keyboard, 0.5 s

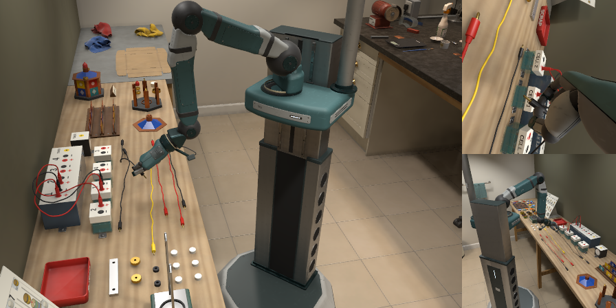R -310 838 1311, -63 69 35, -51 -3 -86, 0, tips 18 38 104, 19 58 107, 6 45 63. Base. Camera 947, 1 50 86, 100 -1 0

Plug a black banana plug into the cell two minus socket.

> d46 r9 s108 i4 q18 j5
